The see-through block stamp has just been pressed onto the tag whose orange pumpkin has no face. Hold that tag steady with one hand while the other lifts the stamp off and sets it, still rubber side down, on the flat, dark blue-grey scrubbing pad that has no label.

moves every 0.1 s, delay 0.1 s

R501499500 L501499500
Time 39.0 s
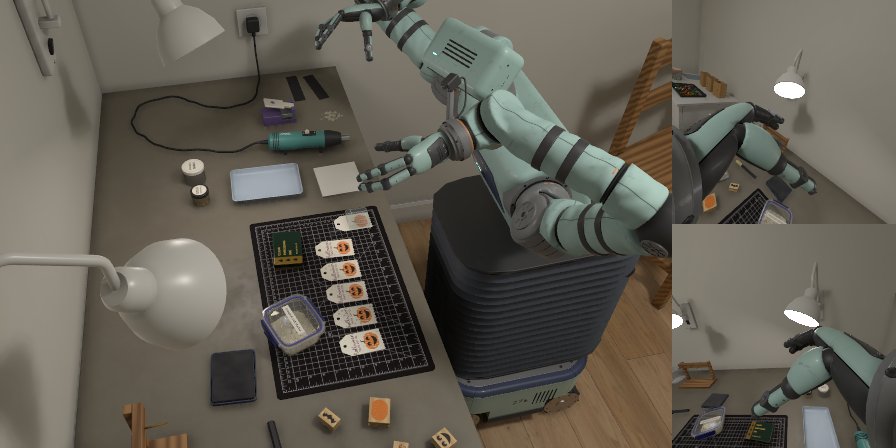C546 R503661523476556420404476512080t513490603i518589604m503590605e523679619 L512657435411539523530513594081t513510603i518411604m503411605e617661405

Rt506503501i500503499m500501500
Rt531522501i501508497m500508499
Rt549548489i503521488m500519496 L502498500
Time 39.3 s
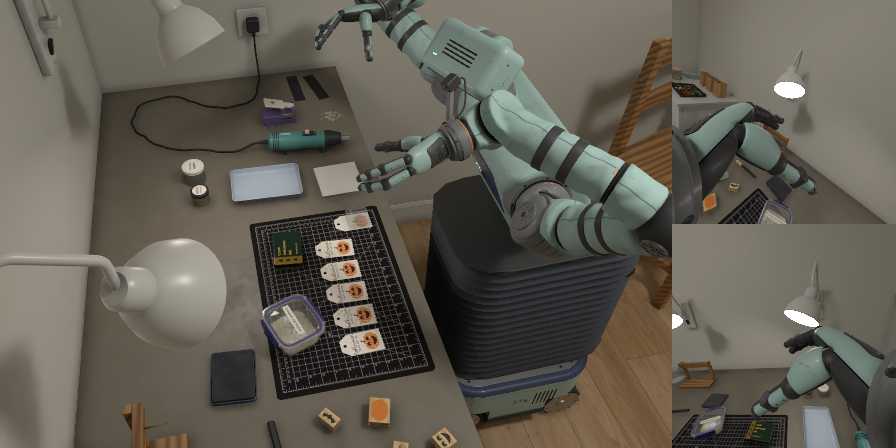C546 R503661523476556420404476512080t514490604i518590604m503590605e523679619 L512658435411539523530513594081t513510603i518411604m503411605e617661405

Rt543570472i504527481m500530487
Rt510575460i504523481m500529483
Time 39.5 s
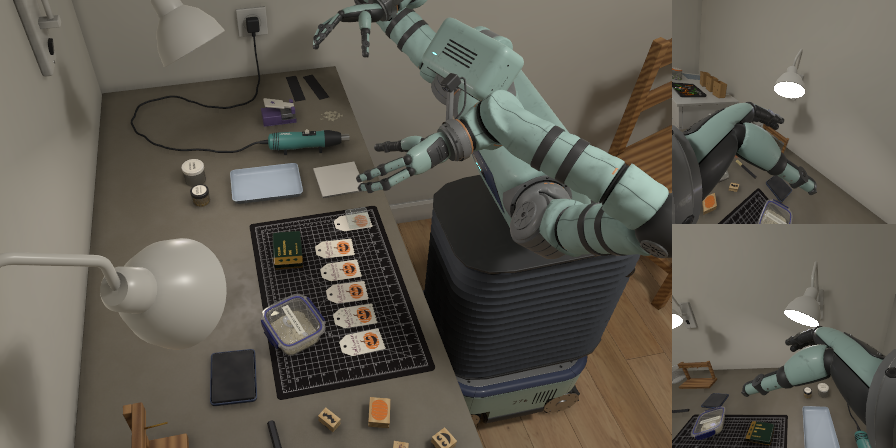C546 R503661523476556420404476512077t543508604i519597601m503598604e523679619 L512658435411539523530513594081t513510603i518411604m503411605e617661405

Rt486555468i502514486m500515489
Rt485527484i501503497m500508492
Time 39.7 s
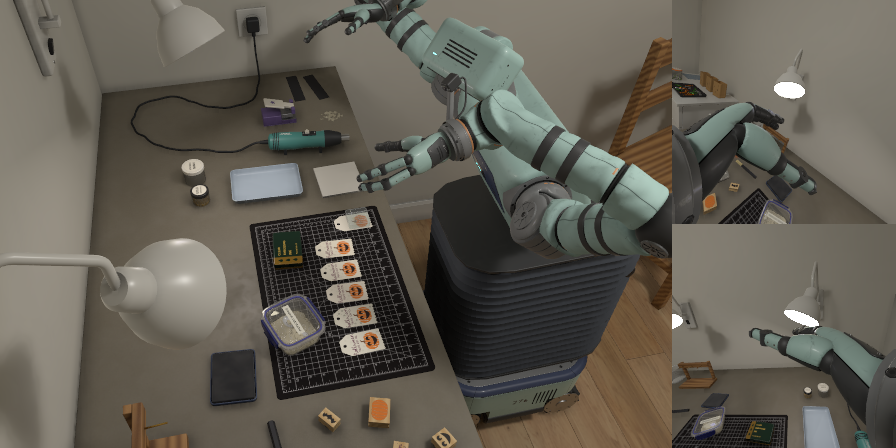C546 R503661523476556420404476512048t567556581i522615588m503619595e523679619 L512657434411539523530513594081t513510603i518411604m503411605e617661405

Rt494507495i499499502m500502498
Rt496495505i494478517m500486510
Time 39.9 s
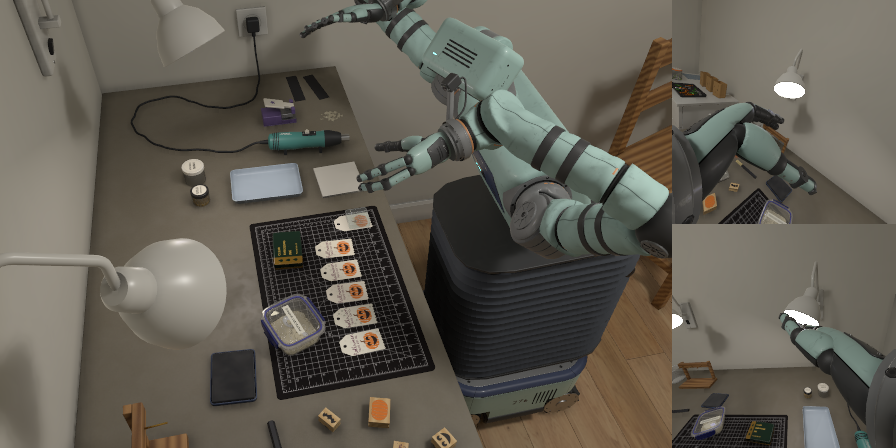C546 R503661523476556420404476512027t554582565i522619584m503625589e523679619 L512657434411539523530513594081t513510603i518411604m503411605e617661405

Rt491483510i492450524m500439515
Rt482471509i494433517m501416487
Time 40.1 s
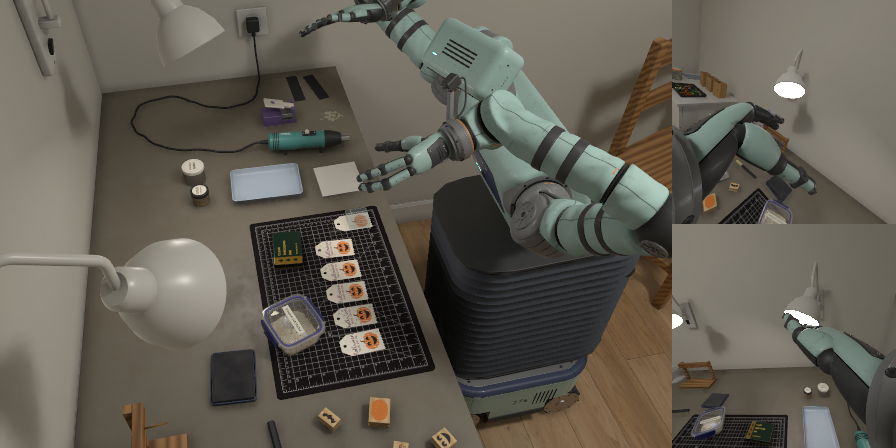C546 R503661523476556420404476512024t552582566i520613589m503623591e523679619 L512657434411539523530513594081t513510603i518411604m503411605e617661405

Rt473463499i497447506m502432463
Rt477471494m502469463
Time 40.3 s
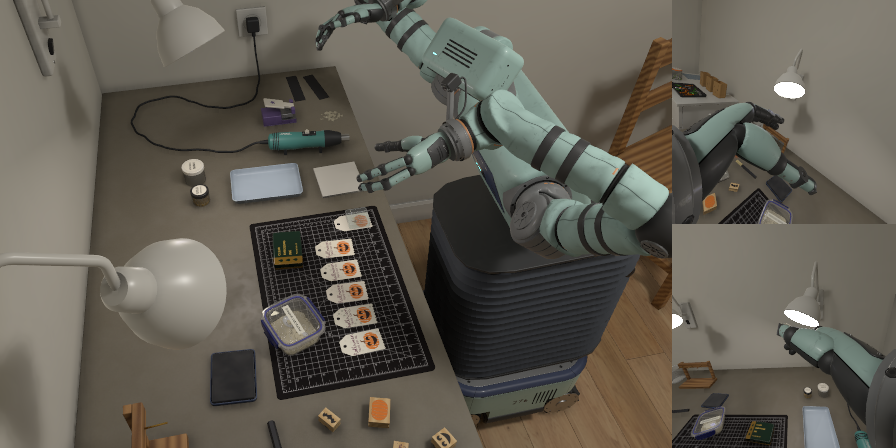C546 R503661523476556420404476512000t543568575i514574608m504568602e523679619 L512657434411539523530513594081t513510603i518411604m503411605e617661405

Rt484481494i500489498m501493483
Rt492491497i500497499m500498494
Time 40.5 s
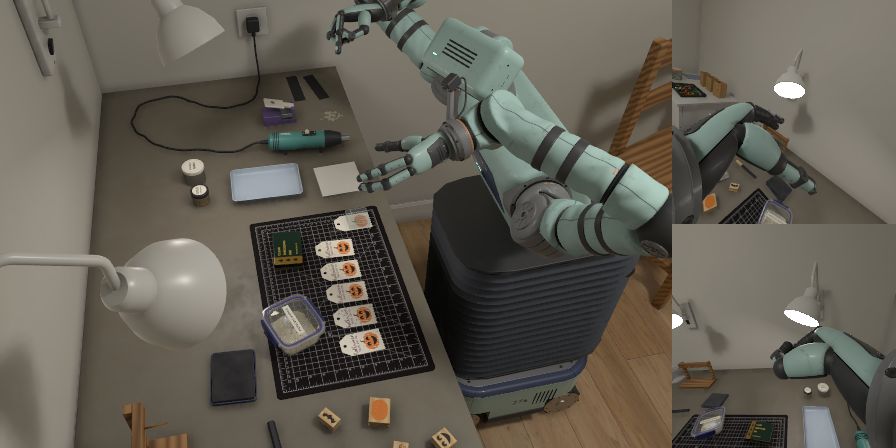C546 R503661523476556420404476512000t527547572i514548607m505538570e523679619 L512657434411539523530513594081t513510603i518411604m503411605e617661405

Rt497497499i500497499m500499496
Rt499499499i501496499 Lm500501500
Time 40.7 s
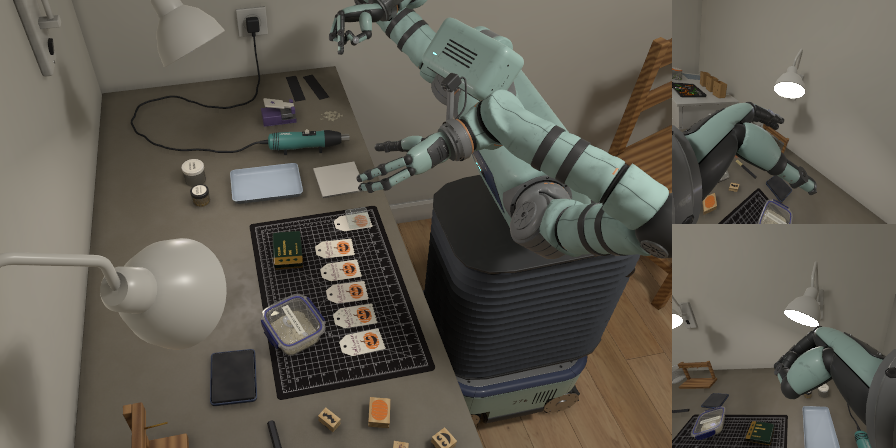C546 R503661523476556420404476512000t520539569i514545606m505537566e523679619 L512657434411539523530513594081t513510603i518411604m503411605e617661405

Rt499499499m500500498 Li498500500m500516499
Li496500500m500537488
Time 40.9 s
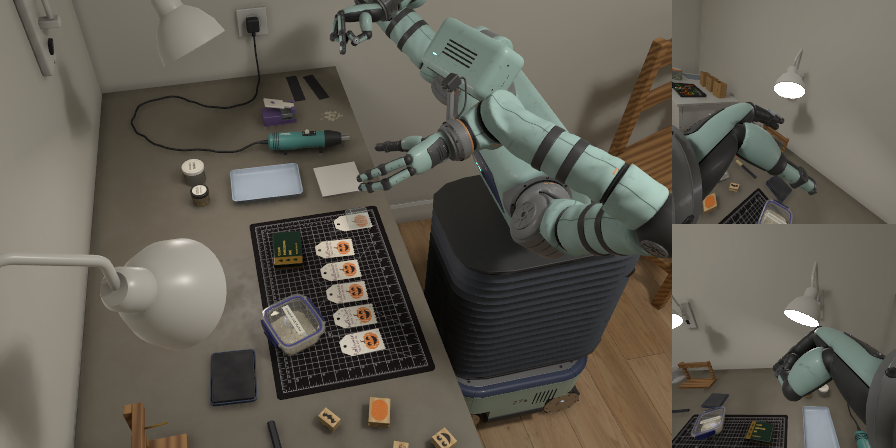C546 R503661523476556420404476512000t519538569i514542605m505536563e523679619 L512657434411539523530513594081t513510603i518411604m503411605e617661405

Ri500499500 Li496500500m501547468
Li497500500m502536463
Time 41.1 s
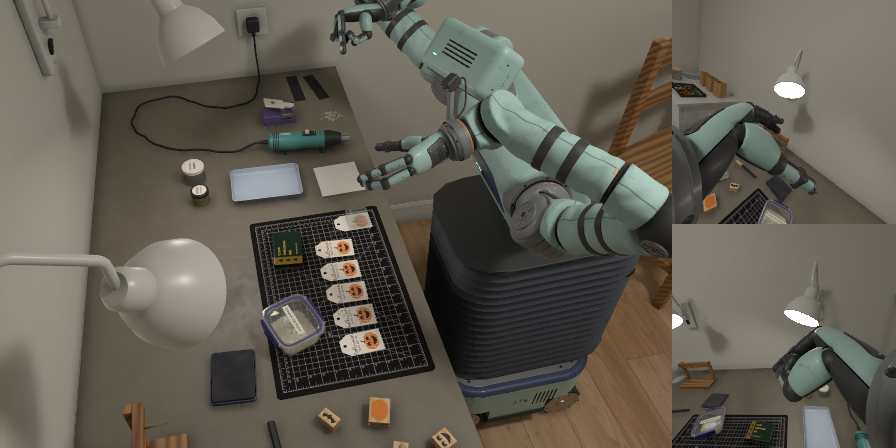C546 R503661523476556420404476512000t518538568i515541605m505536562e523679619 L512657434411539523530513594078t513510603i516411604m503428603e617661405

Lm501516473
Lm501504488
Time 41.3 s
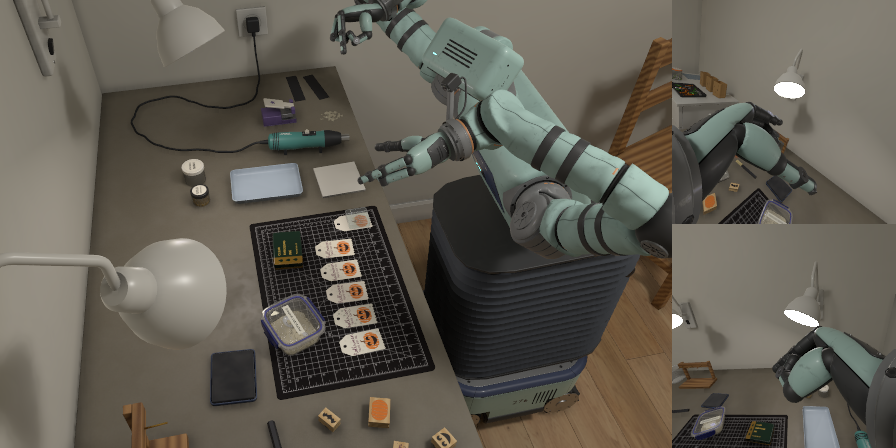C546 R503661523476556420404476512000t518537568i515540605m505536562e523679619 L512657434411539523530513594063t513510603i514411604m504459578e617661405

Lm500501494
Lm500500496
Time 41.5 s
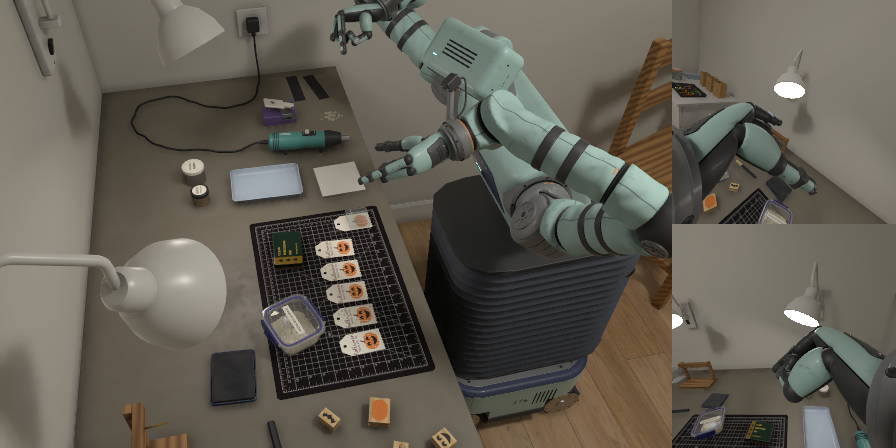C546 R503661523476556420404476512000t518537568i515540605m505536562e523679619 L512657434411539523530513594061t513511603i513411604m505463567e617661405

R503494501e503496501 L503494501m500500497e501494503
R505485501500500501500e509486504 L505485501500500501500e507483507
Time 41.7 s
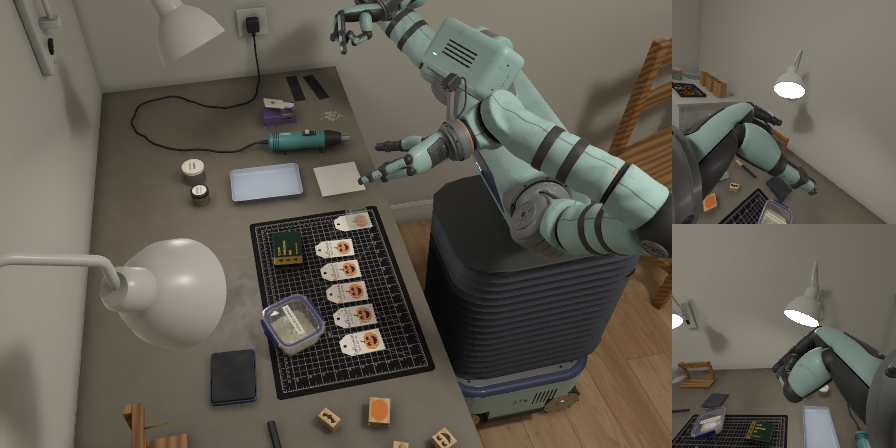C546 R503661523476556420404476512000t518537568i515540605m505536562e523679619 L512657434411539523530513594061t513511603i513411604m505463564e617661405

R507476501e513477505 L506476501e511471510
R506472502500500501500e513474504 L506472501500500501500e510465511
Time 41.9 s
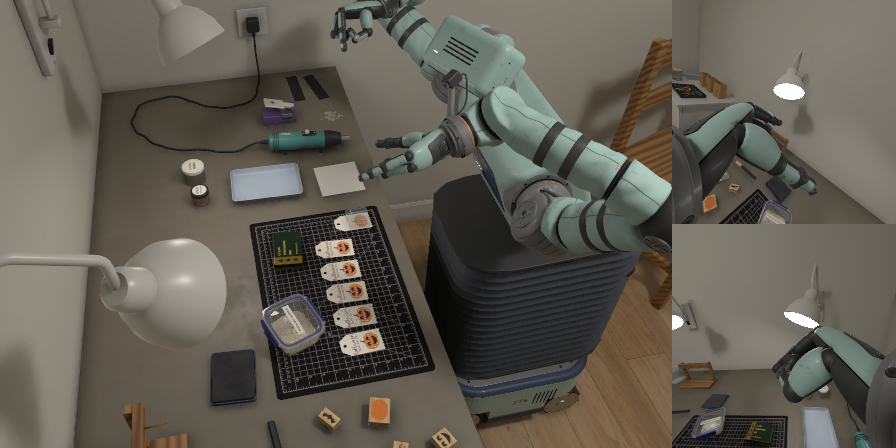C546 R504658523476556420404476512000t518537568i515540605m505536562e525676619 L513655435411538523530513594061t513511603i513411604m505463563e619658406

R502473501e510475503 L503474501e507464511
R498478500e508477502 L499479500e504466509
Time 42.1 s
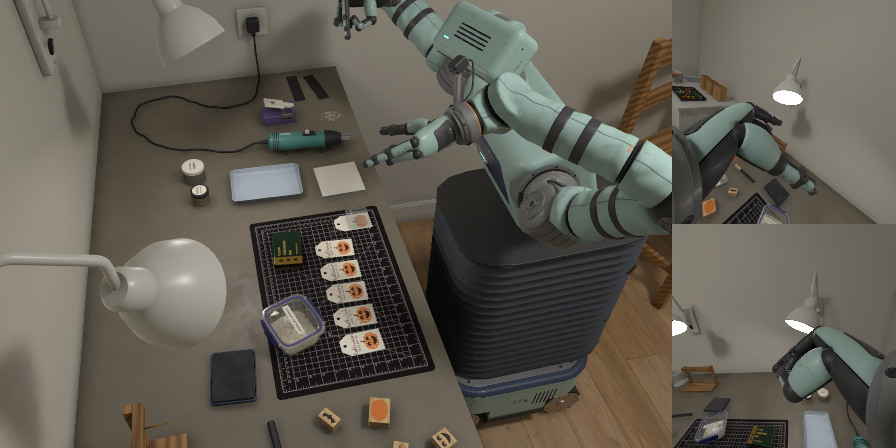C546 R505652523476555420404475512000t518537568i515540605m505536562e528669620 L514648435410538523530514594061t513511603i513411604m505463563e622651409

R497482499e508479503 L497482499e503467508
R497486499e507481503 L497485499500500499500e502468508
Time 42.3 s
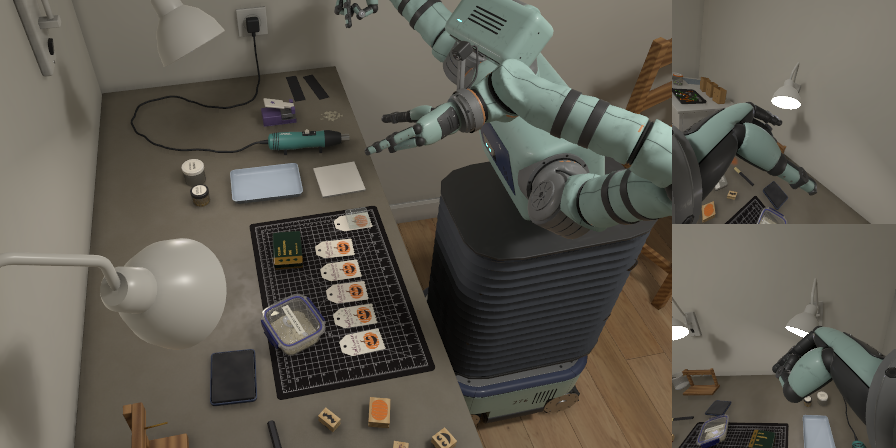C546 R505647524476555420404475512000t518537568i515540605m505536562e530664621 L514643435410538523530514594061t513511603i513411604m505463563e624643411

R498492500500500499500e506486504 L498492499e500472506
R498499500 L499499499
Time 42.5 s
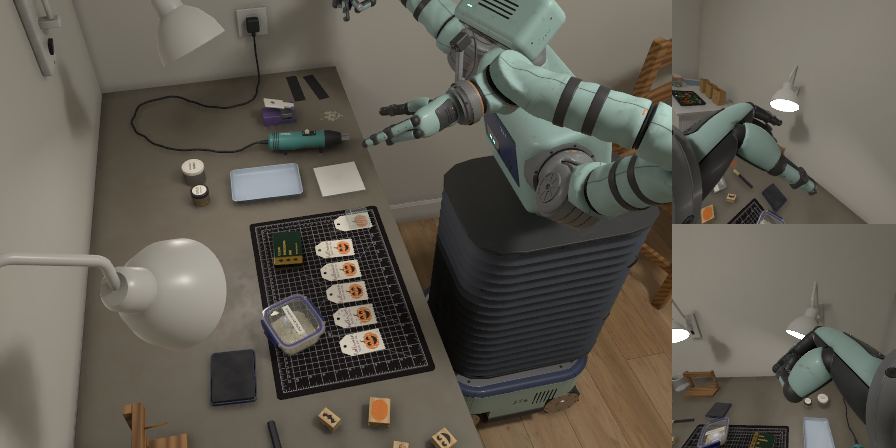C546 R504644523476555420404475512000t518537568i515540605m505536562e532659621 L513640435410538523530513594061t513511603i513411604m505463563e625636413

L500501500
L499500500
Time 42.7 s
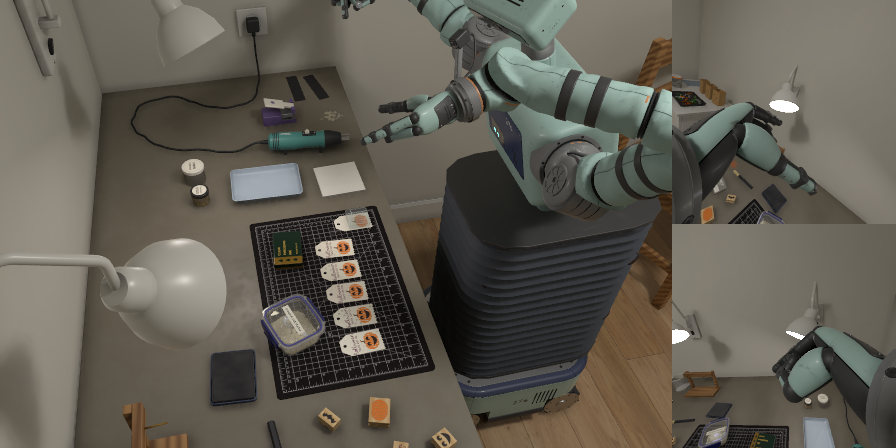C546 R504643523476555420404476512000t518537568i515540605m505536562e533657622 L513640435411538523530513594061t513511603i513411604m505463563e625632413

L500497500500500500500
hold
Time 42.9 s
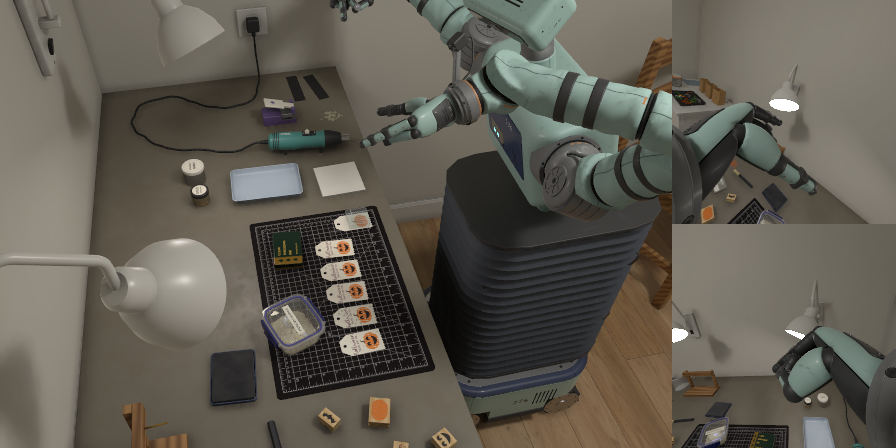C546 R503644523476556420404476512000t518537568i515540605m505536562e533658622 L512640435411539523530513594061t513511603i513411604m505463563e624632413

R503499501 L503501501503501499500t500495501i500504501e496504494
R502504501500499500500 L500512502511503498500t500490501i500510501e487513480
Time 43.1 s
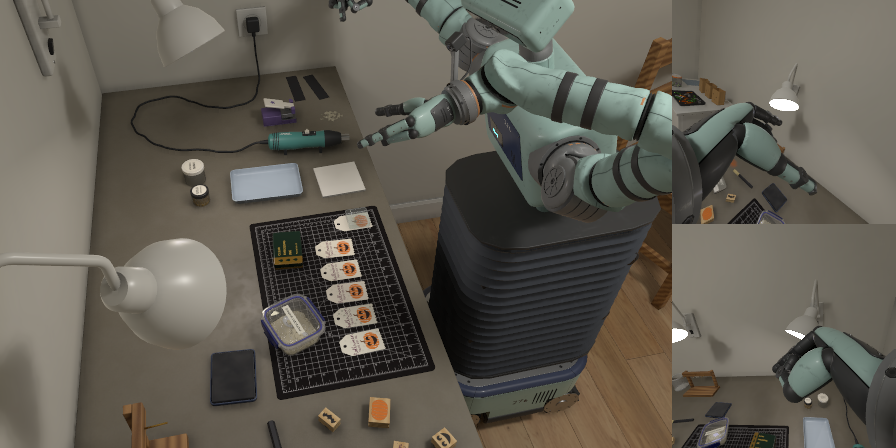C546 R503644523476556420404476512000t518537568i515540605m505536562e533658622 L512640435411539523530513594061t513511603i513411604m505463563e624632413

R499511499500498500500 L495524502521504496500t500492501i500508501e481522469
R497518499501497500500 L492535503530506494500t500494500i500506500
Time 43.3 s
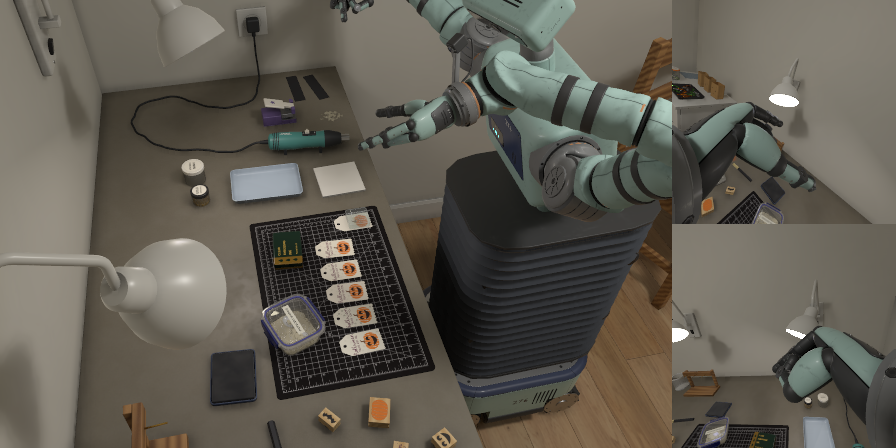C546 R503645523477556420404476511000t518537568i515540605m505536562e533659623 L512643435412538528532505594054t513506604i513416605m505463563e622635409

R497522499501496499500 L493542506538507493500t500495500i500504500
R497525499501495499500 L496544511545506491500t500493501i500508501m500500499
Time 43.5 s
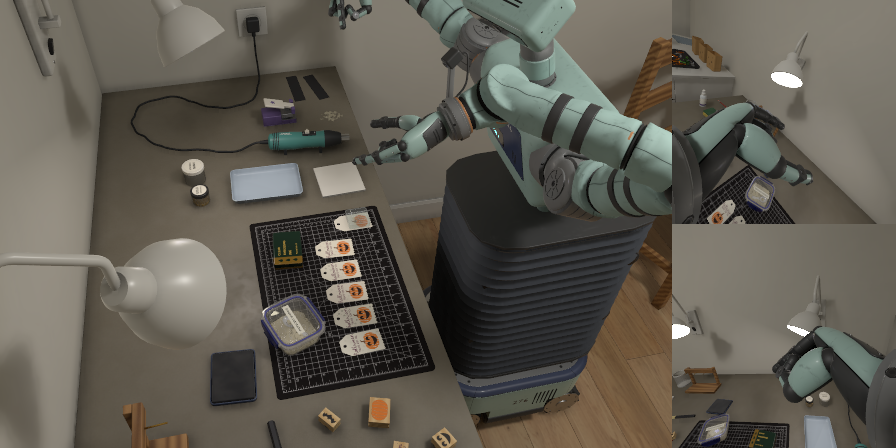C546 R502650523479556420403476509000t518537568i515540605m505536562e533661624 L510651436415535540536483592047t513501605i513421605m505463563e618641402

R498527500502494500500 L499542514548504489500t500498500i500502500m501500500
R498527500502494500500 L501537515548502489500t500494500i500507500m500500499
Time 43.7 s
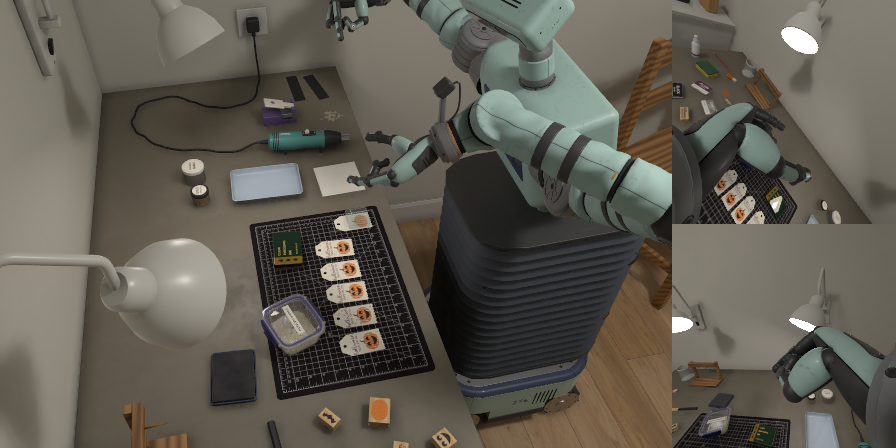C546 R501656522482557420403477505000t518537568i515540605m505536562e534664626 L509661439419524554538450578042t513498605i513424605m505463562e614650395

R498527499501493499500 L502532515548500488500t500486500i500513500m500500497
R498528499502493499500 L502527513549499487500t500501500i500498500m499500500
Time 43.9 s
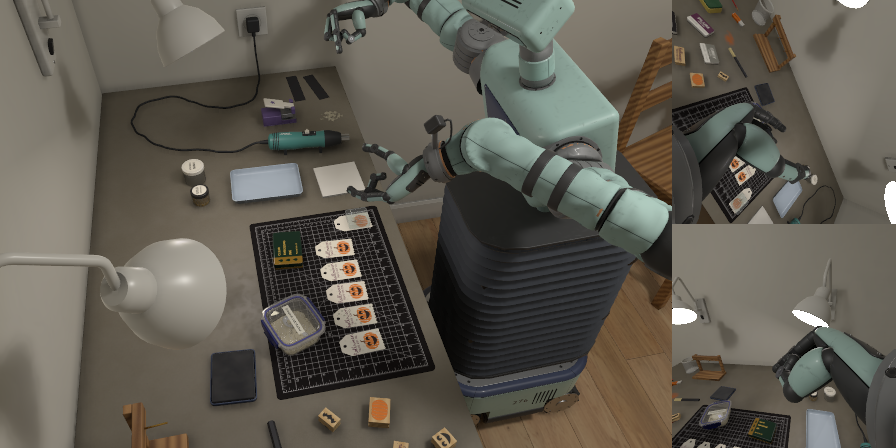C546 R501662522486558420403477500000t518537568i515540605m505536562e535667628 L508669443421509561533422553039t513496605i513427606m506463562e612657390

R498528499502493499500 L503522512548497486500m500500501
R498528498502492499500 L503519510547496485500
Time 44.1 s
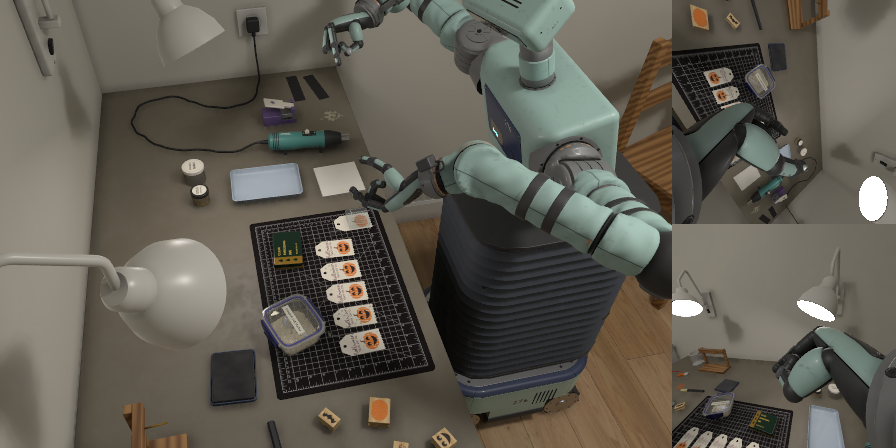C546 R500669522491559420403478494000t518537568i515540605m505536562e535669629 L508675446421493561524405520028t513489605i513433606m505463560e611664387

R498528498502491499500 L503516509547495484500
R499528498502492499500 L503514509546495482500
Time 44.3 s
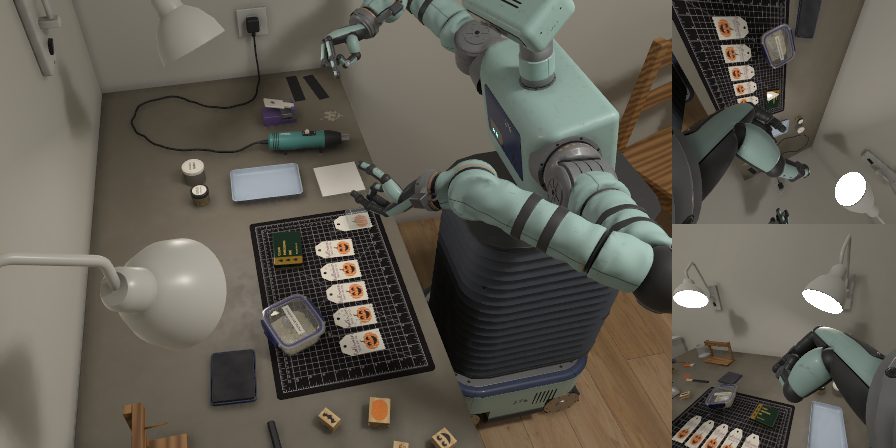C546 R500675521496560420403478488000t518537568i515540605m505536562e536672631 L509679448417481553513402485039t513496605i513426606m505463562e611668385

R499528498502492499500 L502514511545496481500e493524493
R500527497502491499500 L501513514545497479500
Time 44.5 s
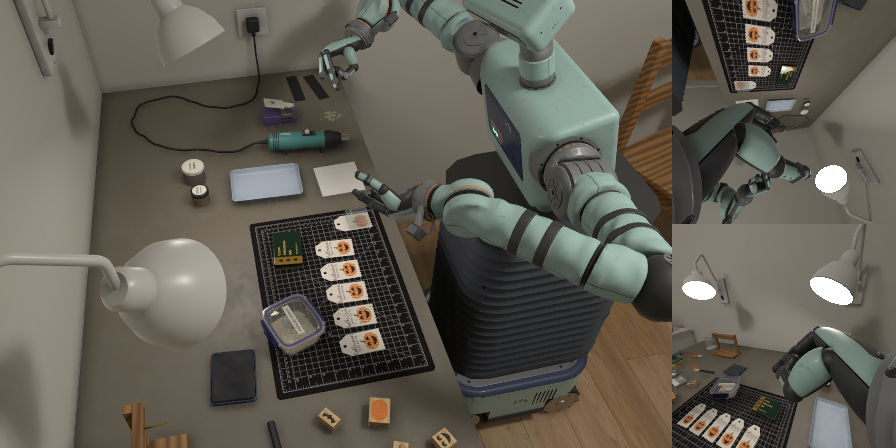C546 R499682521502561421404479482000t518537568i515540605m505536562e536675631 L508683449412476542501413451040t513497605i513425606m505463562e611671384

R500528496502491499500 L501513516545498477500
R500528496502491499500 L500512515544498477500
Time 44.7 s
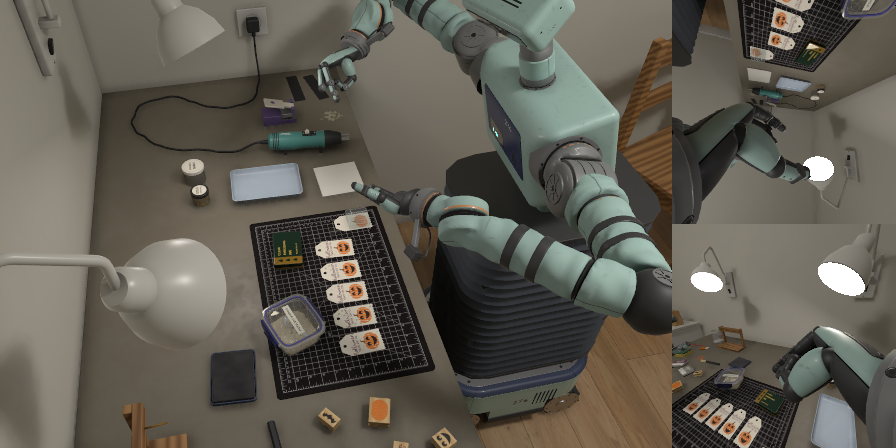C546 R499689520508563422405480475000t518537568i515540605m505536562e535678631 L508686452407477530490436424040t513497605i513425606m505463562e608679382

R501527496502491499500e495510498 L498512513543498475500
R502527496502492499500e494511496 L498512514542499474500
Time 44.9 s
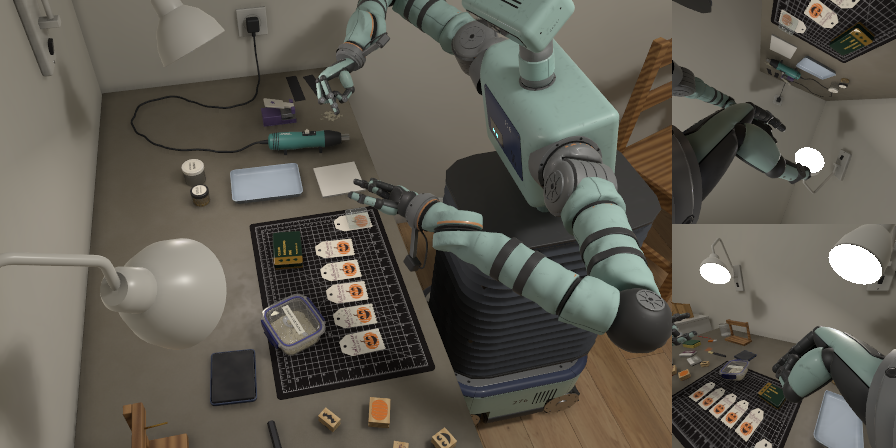C546 R499696519514564424407482468000t518537568i515540605m505536562e534682631 L508690455404486522483468407041t513497605i513425606m505463562e605688381

R502528496502492500500 L497514515541499473500
R502528496502492500500 L496516516540499471500
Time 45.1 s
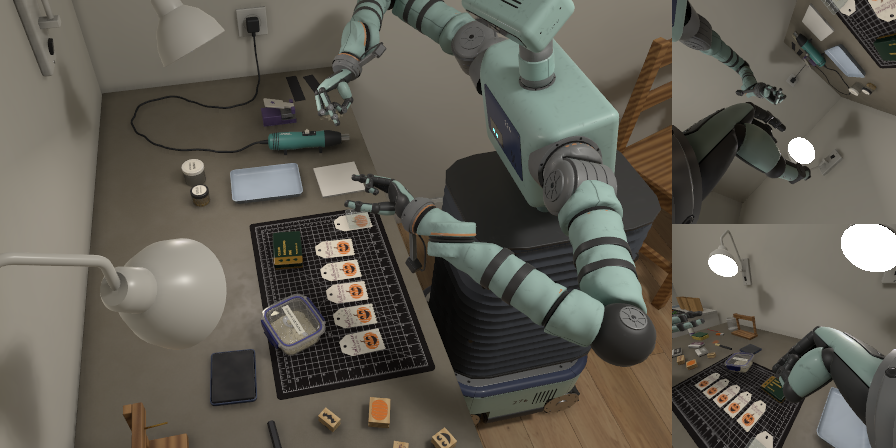C546 R500702518519565426409483461000t518537568i515540605m505536562e533684631 L507693458402499519481504402041t513497605i513425606m505463562e602696381

R502528496502492499500 L496517517539500470500
R502527495502492499500 L496519519539500469500
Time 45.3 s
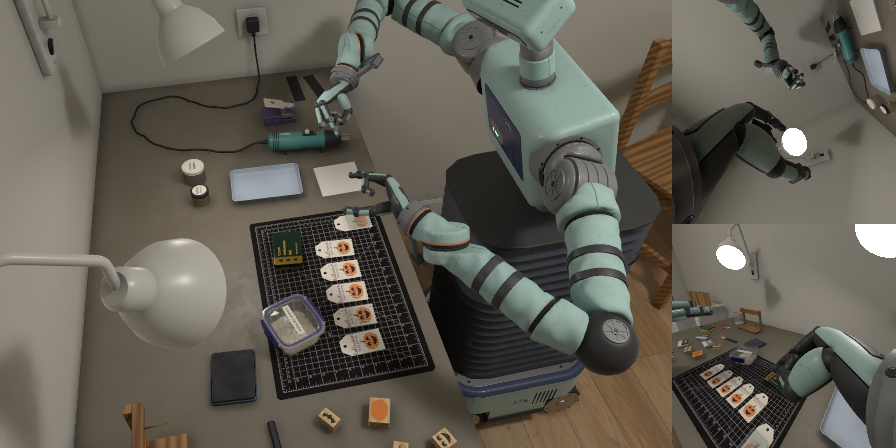C546 R500709517524566429412483455000t518537568i515540605m505536562e532687630 L506698461403516520487538408041t513497605i513425606m505463562e599703382

R503527495502492499500 L496522522538500467500
R503528496502493499500 L497523524536501465500
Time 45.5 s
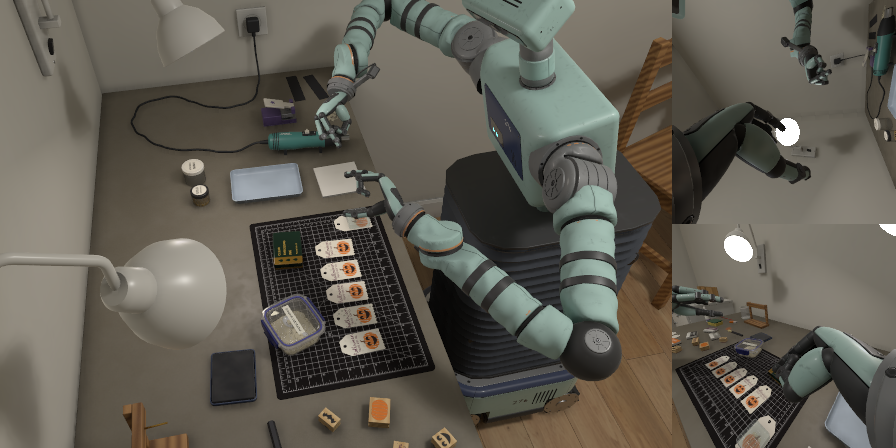C546 R500715516529566431415485450000t518537568i515540605m505536562e530690628 L504703466409531527500566425041t513497605i513425606m505463562e596711385

R502528497501494499500 L498526526534500464500
R502528497501494500500 L498529528532499463500
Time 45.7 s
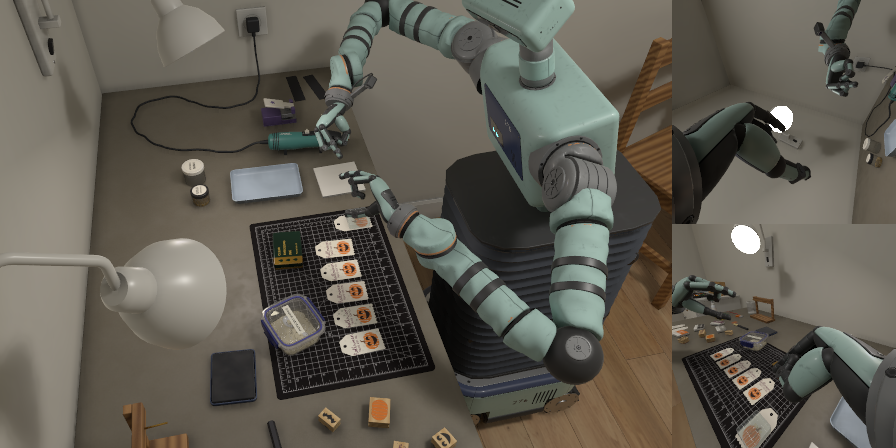C546 R501722515534567434418487445000t518537568i515540605m505536562e529694627 L504709471420545539520582446041t513497605i513425606m505463562e592717387

R501528497502494500500 L500533529530498461500
R500528498502495500500 L502536530528497459500
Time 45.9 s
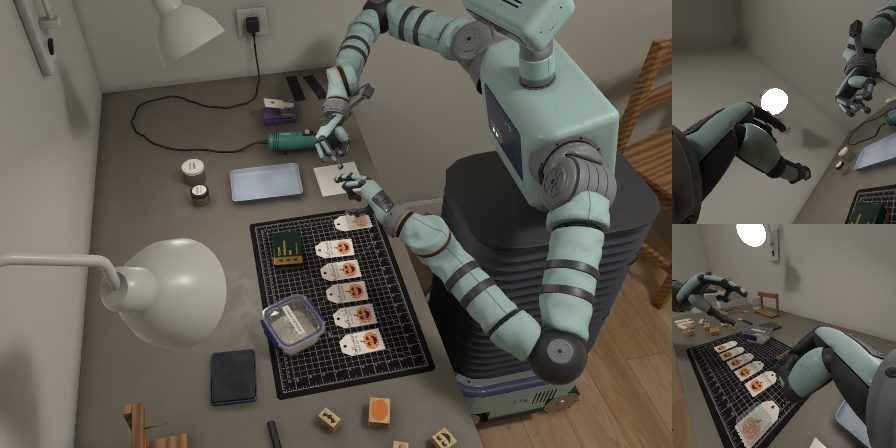C546 R501729514537567436420487441000t518537568i515540605m505536562e528698626 L504716478434555552545583468041t513497605i513425606m505463562e588724391

R500528499501497500500 L504540531525494457500e483528525
R500528500 L506544531521491457500e485530529
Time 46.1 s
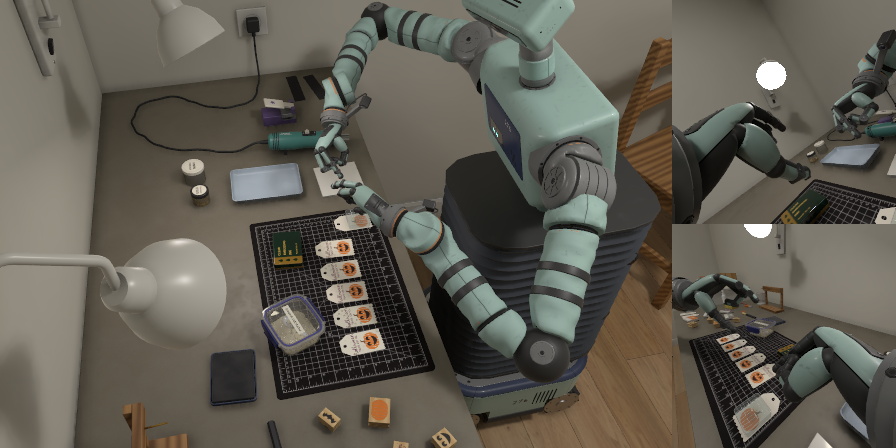C546 R501735514540568439423488437000t518537568i515540605m505536562e527702624 L504725485452561563570570486041t513497605i513425606m505463562e585731396

R499527500500499500500 L508543529516489460500e489531532
R498523501 L509538524510488466500e492527531
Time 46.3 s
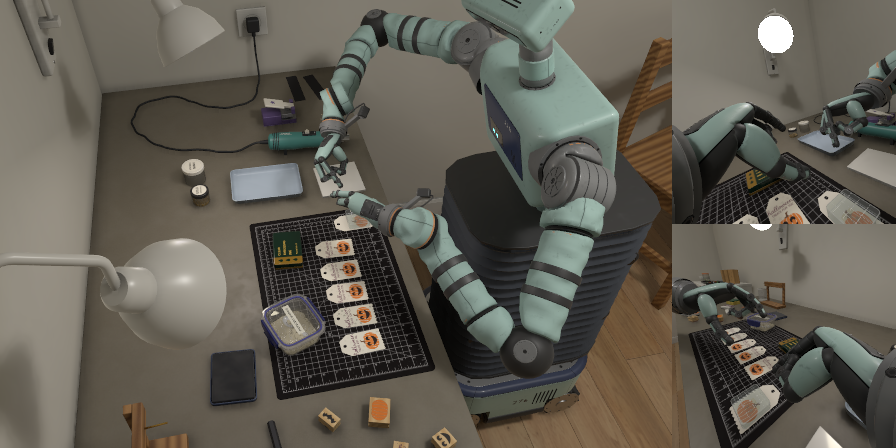C546 R501742514540568439424488437000t518537568i515540605m505536562e528706624 L506735493468562571590544501041t513497605i513425606m505463562e581738403

R498518501 L509530518506490474500
R499512501 L507520512503493483500
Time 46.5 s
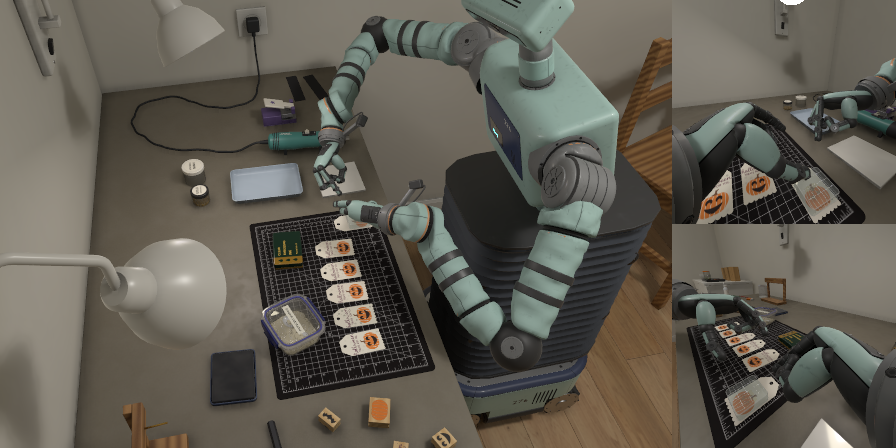C546 R500748514541568439424488436000t518537568i515540605m505536562e528710623 L508744499479563575598518513041t513497605i513425606m505463562e580745410

R500507501 L505512506500495491500
hold
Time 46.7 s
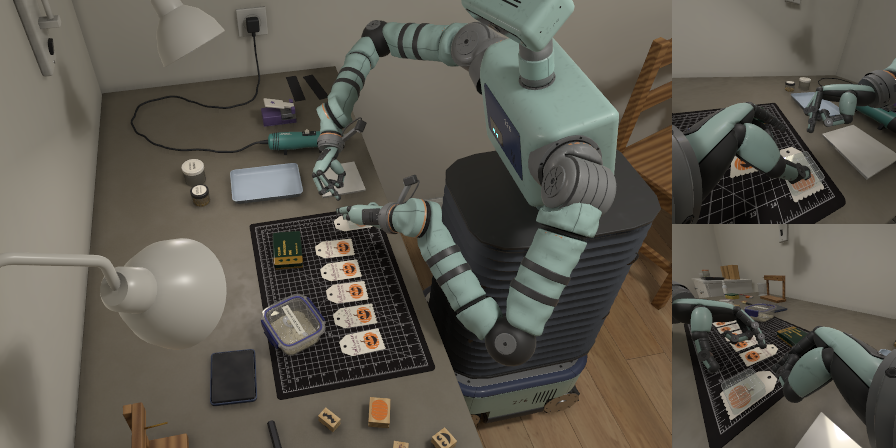C546 R500751514541568439424488436000t518537568i515540605m505536562e528712622 L510750502484563576598503518041t513497605i513425606m505463562e580748415

hold
L500498499500500500500
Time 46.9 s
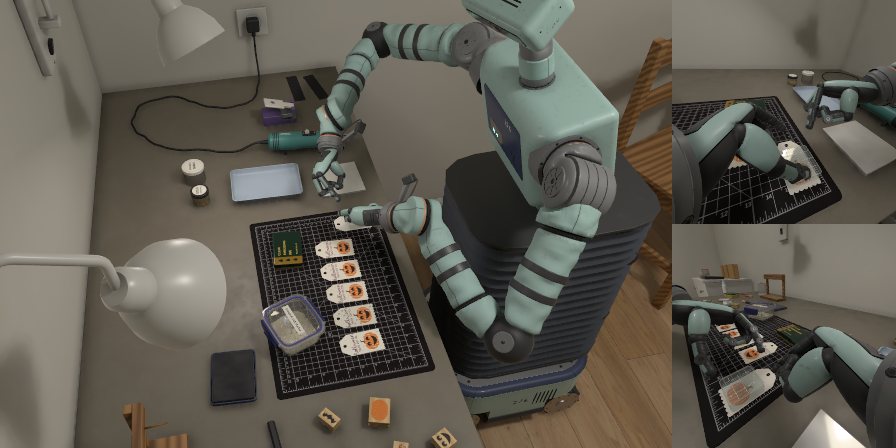C546 R499752515541568439424488436000t518537568i515540605m505536562e529712622 L510751502484564575598500520041t513497605i513425606m505463562e580749416

hold
hold
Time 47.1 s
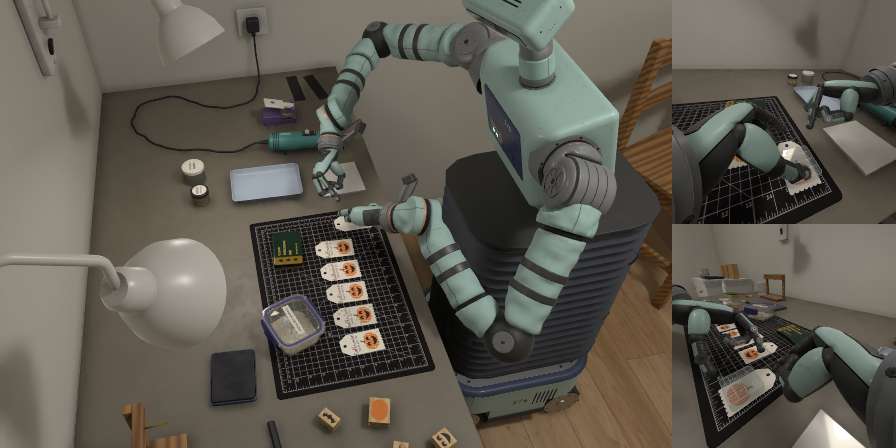C546 R499752515541568439424488436000t518537568i515540605m505536562e529712622 L510751502484564575598500520041t513497605i513425606m505463562e579749416

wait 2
R502497499 L502497500
hold
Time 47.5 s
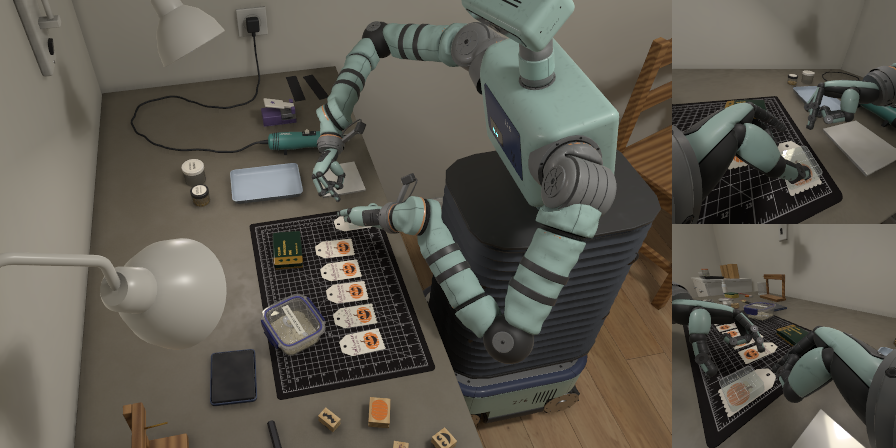C546 R499752515541568439424488436000t518537568i515540605m505536562e529712622 L510751502484564575598500520041t513497605i513425606m505463562e579749416

hold
hold
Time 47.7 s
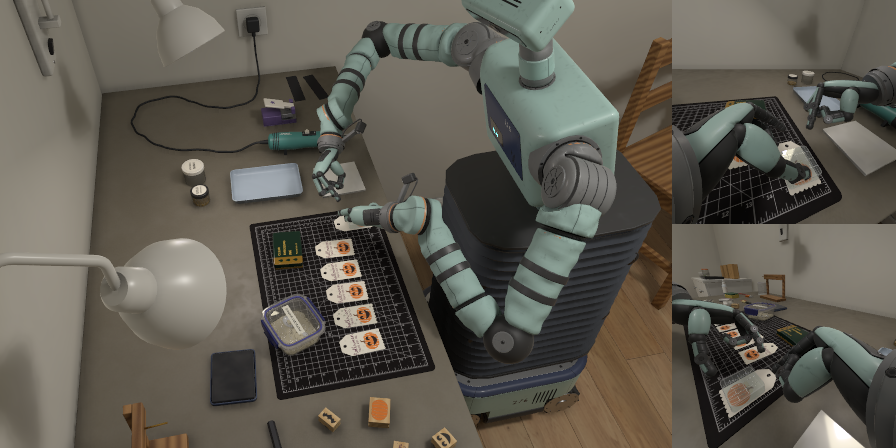C546 R500752514541568439424488436000t518537568i515540605m505536562e529712622 L510751502484564575598500520041t513497605i513425606m505463562e579749416

R502501496 L502502502
R503505492 L504507504
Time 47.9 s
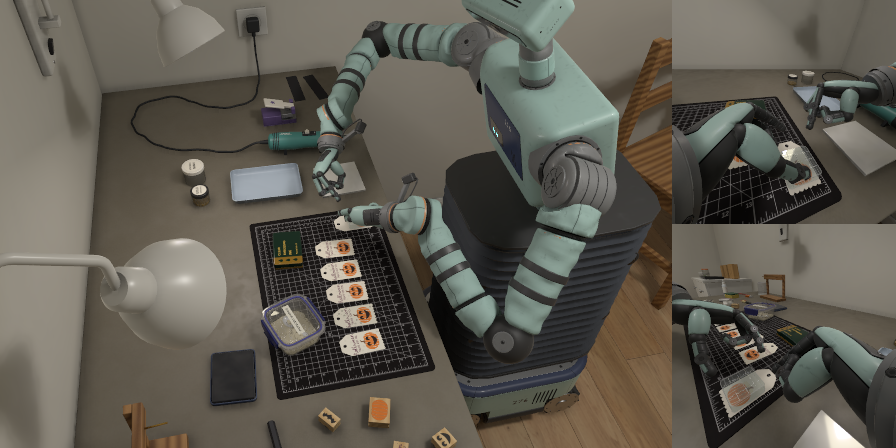C546 R500752514541568439424488436000t518537568i515540605m505536562e529712622 L510751502484564575598500520041t513497605i513425606m505463562e579749416

R503509490 L504512505
R503512490500501500500 L503514505500499500500
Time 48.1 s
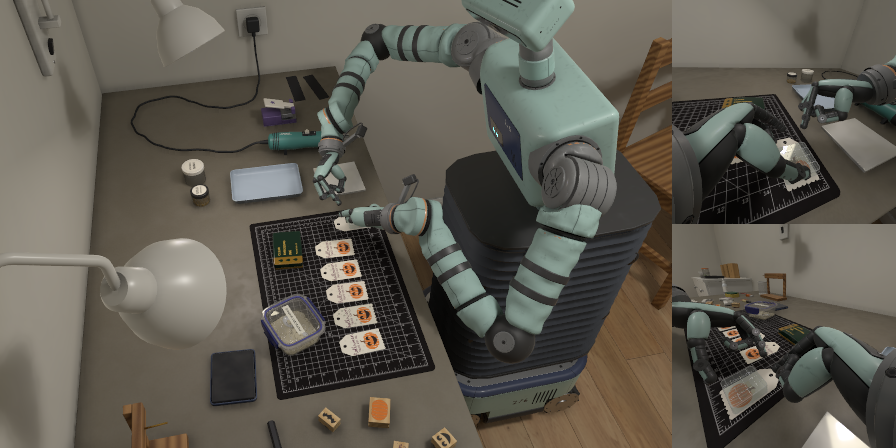C546 R500754512541568439424489436000t518537568i515540605m505536562e528713621 L511753503484564575598500521041t513497605i513425606m505463562e580750417

R503513492 L502513504
R502511496 L501511503
